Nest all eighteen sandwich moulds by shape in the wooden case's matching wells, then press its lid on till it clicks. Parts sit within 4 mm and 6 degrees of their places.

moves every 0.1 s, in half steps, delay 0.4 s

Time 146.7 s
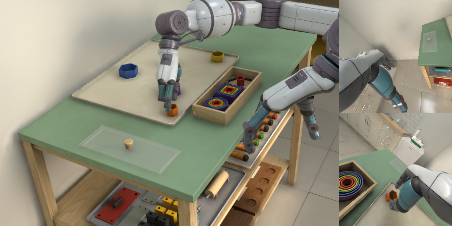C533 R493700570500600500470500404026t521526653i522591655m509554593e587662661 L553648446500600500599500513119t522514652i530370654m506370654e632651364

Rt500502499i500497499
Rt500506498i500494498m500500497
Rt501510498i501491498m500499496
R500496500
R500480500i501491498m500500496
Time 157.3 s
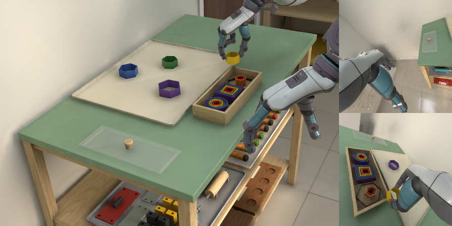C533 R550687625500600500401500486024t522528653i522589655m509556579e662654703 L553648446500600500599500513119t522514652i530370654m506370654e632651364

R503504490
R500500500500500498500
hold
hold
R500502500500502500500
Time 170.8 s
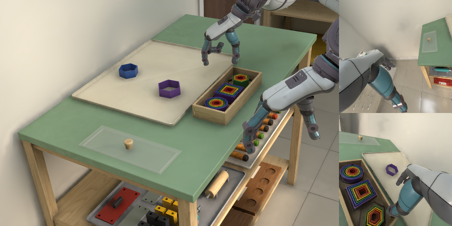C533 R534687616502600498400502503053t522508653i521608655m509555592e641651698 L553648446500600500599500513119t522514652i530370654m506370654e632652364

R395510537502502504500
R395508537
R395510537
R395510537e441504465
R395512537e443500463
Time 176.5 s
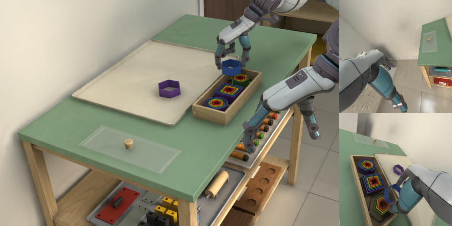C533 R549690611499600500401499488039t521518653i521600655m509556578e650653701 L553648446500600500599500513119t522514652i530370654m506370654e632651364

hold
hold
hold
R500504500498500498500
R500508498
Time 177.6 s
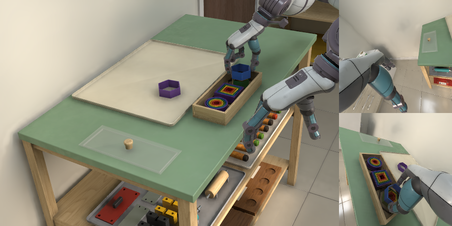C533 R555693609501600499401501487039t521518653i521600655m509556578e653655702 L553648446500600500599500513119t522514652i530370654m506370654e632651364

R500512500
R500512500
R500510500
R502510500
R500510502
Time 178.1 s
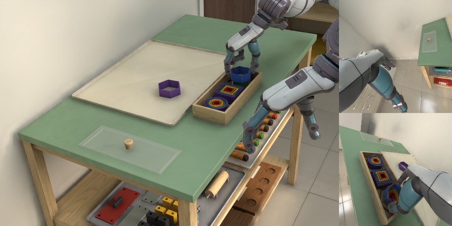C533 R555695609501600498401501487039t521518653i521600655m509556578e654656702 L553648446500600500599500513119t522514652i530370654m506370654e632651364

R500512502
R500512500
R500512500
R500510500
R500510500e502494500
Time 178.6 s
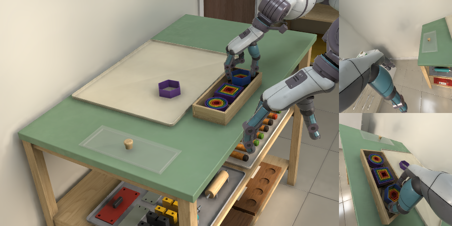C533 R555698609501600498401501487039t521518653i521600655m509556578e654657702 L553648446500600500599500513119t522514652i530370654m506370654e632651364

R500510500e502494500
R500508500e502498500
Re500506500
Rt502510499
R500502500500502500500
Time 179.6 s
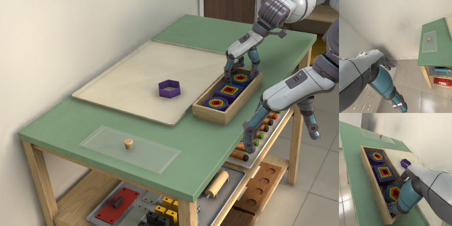C533 R555702609501600498401501487040t522517653i521600655m509556578e655658702 L553648446500600500599500513119t522514652i530370654m506370654e632652364

hold
Rt500499500i500501500
R500502500i500501500
Rt500497500i500503500
R500494500t499495500i500504500m500499504
R500486500i500503500m500499507
R500470500i500501500m500501509
R496454500i500501500m500500508
R480436500500498500500t500496500i500504500m500500507
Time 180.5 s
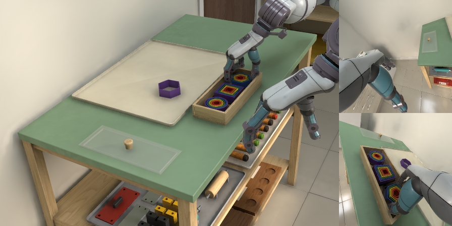C533 R555702609501600498401501488045t522514653i521603655m509556578e655658702 L553648446500600500599500513119t522514652i530370654m506370654e632652364

R460432497500496500500t500492500i500507500e461472489
R427456496500496500500i500507500e440476483
R403486494502496500500i500504500m499500501
R391510495502496500500
R389516495500494502500
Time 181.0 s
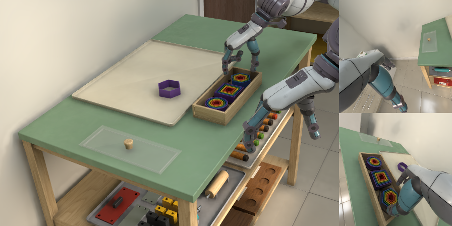C533 R553692609501600498401500487052t521509653i521608655m509555591e653655702 L553648446500600500599500513119t522514652i530370654m506370654e632652364

R389518495500494502500e425506470
R391518495e425502466
R391518495502496504500e427504464
R391518495502496504500e429510462
R391522495500494504500e430512460
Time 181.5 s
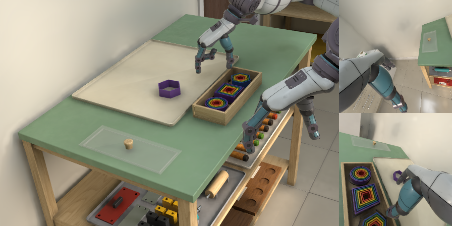C533 R528690608501600499402501482060t521503653i521613655m508555592e635653696 L553648446500600500599500513119t522514652i530370654m506370654e632651364

R395520495e432512458
R415518497e447508464
R440514497
R468506499
R488504499
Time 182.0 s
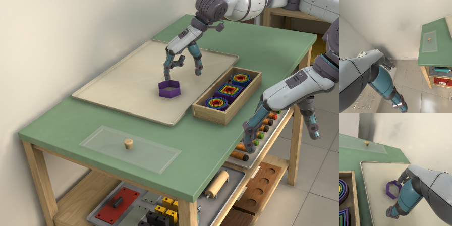C533 R500694606501600499402501478060t521503653i521613655m508555592e616655686 L553648446500600500599500513119t522514652i530370654m506370654e632652364

R498500502502500502500
hold
hold
R504516502
R506532501t500502500i500499500
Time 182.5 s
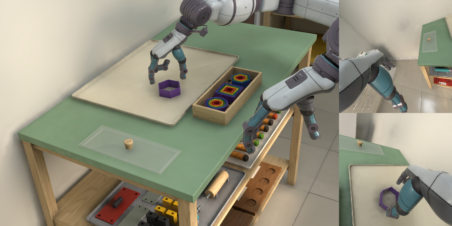C533 R489696606500600499402500478060t521503653i521613655m508555592e607656680 L553648446500600500599500513119t522514652i530370654m506370654e632652364

R506542503t500505500i500495500
R502538502
R500526500t500505500i500495500
Rt500504500i500495500
Rt500504500i500495500
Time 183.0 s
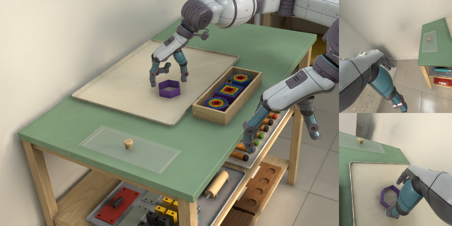C533 R490700606500600500403500478059t521504653i521612655m508555592e607657681 L553648446500600500599500513119t522514652i530370654m506370654e632652364

Rt500504500i500495500
Rt500501500i500498500
Rt500505500i501495500m501500498
Rt500508500i501492500m501500496
R500496500t500509500i501491500
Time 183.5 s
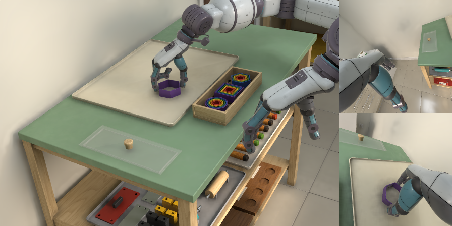C533 R490704606500600500402500478049t521510653i521605655m508555592e608660681 L553648446500600500599500513119t522514652i530370654m506370654e632652364

R500478500t501511500i501490500m500500496
R502456500m500500496e500476500
R514430501m500500496e508464505
R532420501500502500500m500500496e519462512
R562434503500504500500e540472527
R591464504500506500500m500500496e557482537
R607486507500506498500
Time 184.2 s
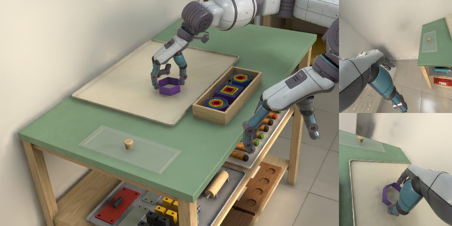C533 R490700606500600500402500478047t522512653i522603655m509555586e608658681 L553648446500600500599500513119t522514652i530370654m506370654e632652364

R611498507500504498500m500501497
R611502505500504498500
R613504505500504498500e577500538
R613504505500506498500e577498534
R611508505e579500532
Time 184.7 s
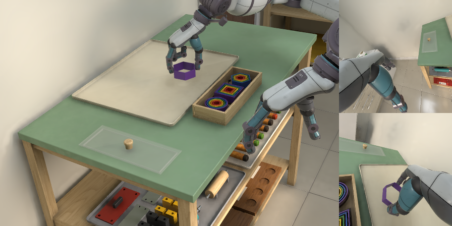C533 R507687607499600500402499481047t522512654i522603655m509555581e619652688 L553648446500600500599500513119t522514652i530370654m506370654e632651364

R609512505500504496500e579500528
R603518505498504496500e578502524 Le502498500
R585518503
R562518503
R530508501500500498500
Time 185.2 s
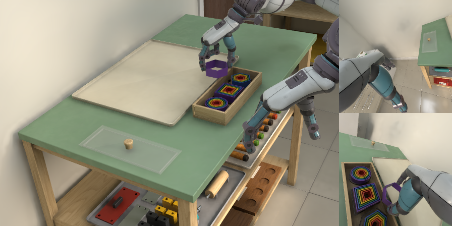C533 R536688608498600500401498485047t522512654i522603655m509556579e639653697 L553648446500600500599500513119t522514652i530370654m506370654e632652364

hold
hold
hold
hold
hold
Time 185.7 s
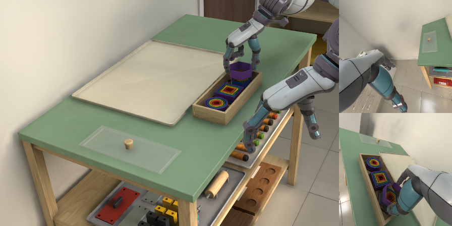C533 R554691609499600500401499487047t522512654i522603655m509556579e654654702 L553648446500600500599500513119t522514652i530370654m506370654e632651364

hold
R500502502
R500506504498502498500
R500510504
R500510502
R500512500
R500512500
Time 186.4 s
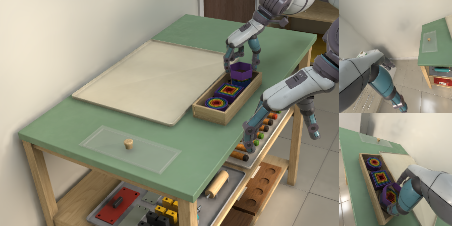C533 R554692609500600500401500487047t522512654i522603655m509556579e653654702 L553648446500600500599500513119t522514652i530370654m506370654e632651364

R500512500
R500510500
R500510500
R500510500
R500510500
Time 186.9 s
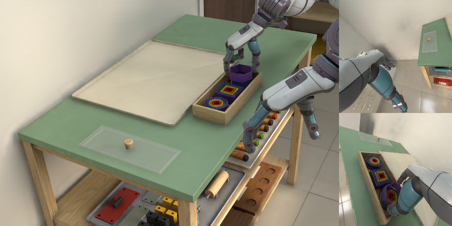C533 R554694610501600499401501488047t522512654i522603655m509556579e654655702 L553648446500600500599500513119t522514652i530370654m506370654e632651364

R500510500
R502512500
R502512500
R500510500
R500510500
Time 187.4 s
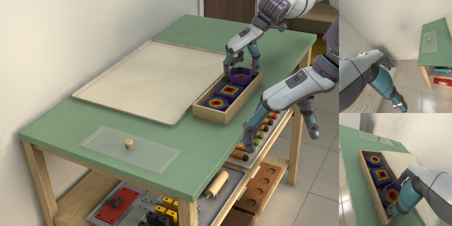C533 R554697610501600499401500488047t522512654i522603655m509556579e654656702 L553648446500600500599500513119t522514652i530370654m506370654e632651364

R500510500
R500512500
R500510500
R500510500
R500506500
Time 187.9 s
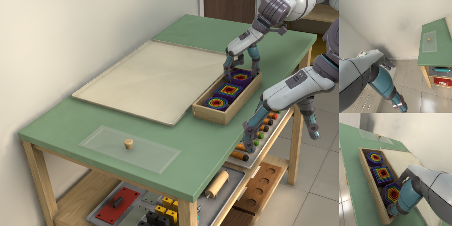C533 R555700610501600499401500488047t522512654i522603655m509556579e655657702 L553648446500600500599500513119t522514652i530370654m506370654e632651364

R500504500
hold
hold
R500500500t501507500i500493500
R500498500t500502500i500498500
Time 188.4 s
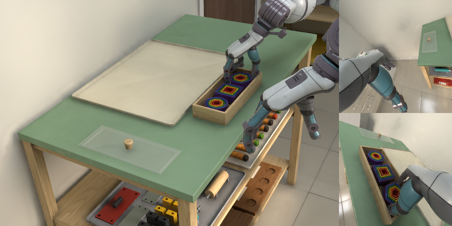C533 R555702610501600499401500488047t522512654i522603655m509556579e655658702 L553648446500600500599500513119t522514652i530370654m506370654e632651364

Rt500499500i500501500
hold
Rt500499500
Ri500501500
R500496500t500497500i500503500
R500490500t500495500i500506500m500499504
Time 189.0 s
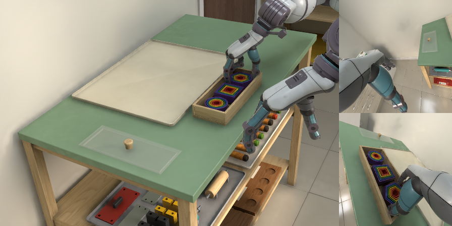C533 R555702610501600499401500488049t522510653i522605655m509556579e655658702 L553648446500600500599500513119t522514652i530370654m506370654e632651364

R500472500t500494500m500500507e500482500
R498452496t500501500i500498500m500499513
R485432483500494502500t501506500i500492500
R467432469500488500500t500510500i500490500
R440450449500480500500t500510500i500490500
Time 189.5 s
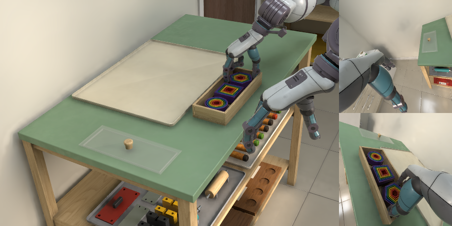C533 R555701610501600499401500488055t521507654i521609655m509555581e655658702 L553648446500600500599500513119t522514652i530370654m506370654e632651364

R422478432500474500500t500510500i500490500e397490466
R413498423500470500500t500509500i500495500e392494461
R413504423500470500500t500508500i500495500e396498457
R413504425500470502500t500502500i500496500e400500450
R413506425500470502500t500498500i500499500e403506448
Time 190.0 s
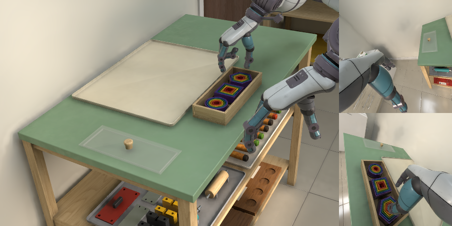C533 R546687602500600499402500478039t521516654i522598655m509554593e645653699 L553648446500600500599500513119t522514652i530370654m506370654e632651364

R413506425500470502500t500503499i500495499m500500499e405504442
R413510423500470502500t500502500i500499500m499500500e409510439
R411506423498470502500t500502500i500498500e412510435
R413506425498470502500t500501500i500501500e414512429
R413506425500470502500e417510425
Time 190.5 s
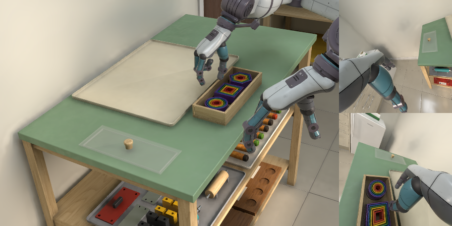C533 R524687583501600499412501453030t521522654i522592655m509555593e618652688 L553648446500600500599500513119t522514652i530370654m506370654e632651364

R413506423500470504500e419510418
R413506423500470504500e420512410
R413506425500470502500e424514406
R413506425500470502500e430512402
R413508425500470502500e431512391
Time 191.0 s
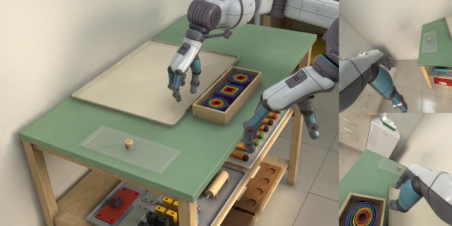C533 R502689563501600500427501431026t521526653i522590654m508554593e595654670 L553648446500600500599500513119t522514652i530370654m506370654e632651364

R413506423500470502500e436510383
R413510425500472502500e439508373
R415514425500476504500e447502370
R418516429500482504500
R433516441
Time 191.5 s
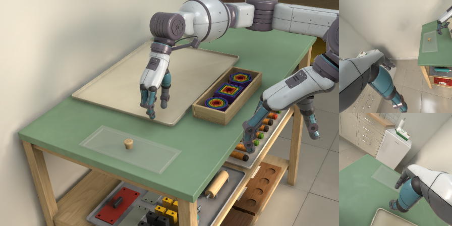C533 R480690544501600500449500414026t521526653i522590654m508555593e575656644 L553648446500600500599500513119t522514652i530370654m506370654e632651364

R450514458
R474506480
R490500495
R498500502500500502500
R500500502
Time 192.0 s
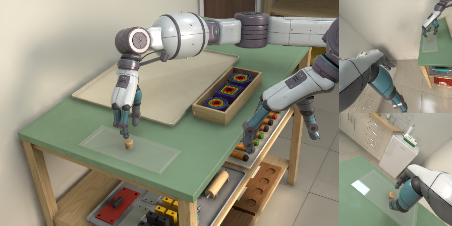C533 R461694527501600499463500407026t521526653i522590654m508555593e562657611 L553648446500600500599500513119t522514652i530370654m506370654e632651364

hold
R500512502
R502532504
R504550504t500503500i500497500
R502554502t500505500i500496500
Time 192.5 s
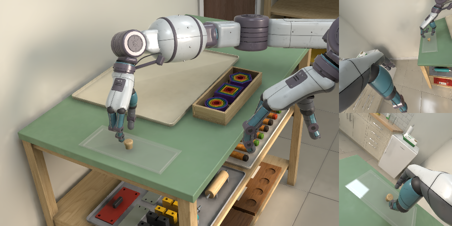C533 R459695525500600500463500407026t521526653i522590654m508555593e561657605 L553648446500600500599500513119t522514652i530370654m506370654e632651364

R500542500i500496500e502518506
R500522500t500504500i500496500
Rt500504500i501496500
Rt500504500i501496500
Rt499504500i500496500
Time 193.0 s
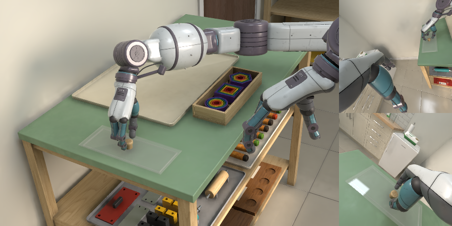C533 R460704525500600500463500407021t522529653i522588655m508554593e562662607 L553648446500600500599500513119t522514652i530370654m506370654e632651364

Rt500504500i500496500
Rt500504500i500496500
Rt500504500i500496500
Rt500504499i500496499
Rt501512496i502488496m501500497
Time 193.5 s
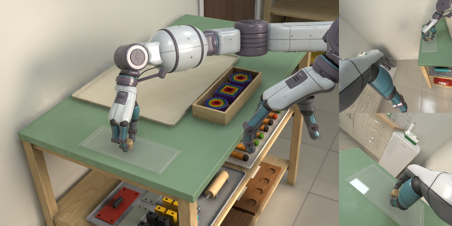C533 R460705525500600500463500407013t522535653i523582655m508554593e562663608 L553648446500600500599500513119t522514652i530370654m506370654e632651364

Rt502520493i503480493m501499496
Rt502522493i503479493m500500496
R500486500t502522493m500500496
R500464500m500500496
R500436500m500500496
R502418500m500500496
R513418507e503452512
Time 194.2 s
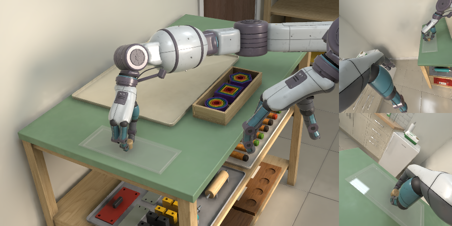C533 R460706525500600500463500407007t522538653i523578654m509554589e562663608 L553648446500600500599500513119t522514652i530370654m506370654e632651364

R532430521m500500496e510462545
R547456538502508500500
R556480547500518500500
R558496549498528498500m500501498
R560502547498536498500
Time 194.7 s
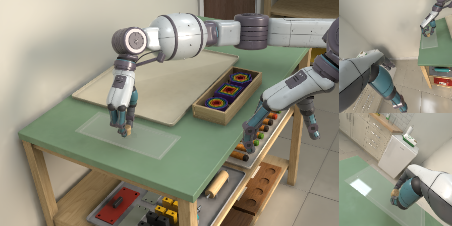C533 R460691526500600499463499407007t521538653i523578654m509554583e562655607 L553648446500600500599500513119t522514652i530370654m506370654e632651364

R560502545498540498500
R562500545500540500500e546480591
R560500545500538500500e547474582
R560498545500538498500e544474571
R558502545498540498500e544478565
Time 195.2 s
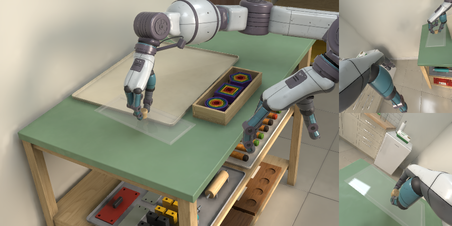C533 R473685537499600500447500415008t521539653i523578654m509555579e569653632 L553648447500600500599500513119t522514652i530370654m506370654e632651364

R558500543498540498500
R558500545500540498500
R558500545500540498500
R558498545500540500500
R560502543500540500500
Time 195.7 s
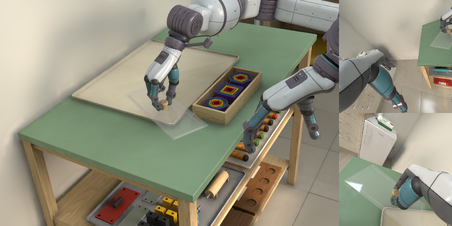C533 R489686548499600500421499439008t521539653i523578654m509555579e581648652 L553648446500600501599500513119t522514652i530370654m506370654e632651364

R560500543502540498500e535478535
R558500543502540498500e533480531
R558498543502538498500e530484528
R558500545500540498500e530484526
R558502545500540498500e528486524
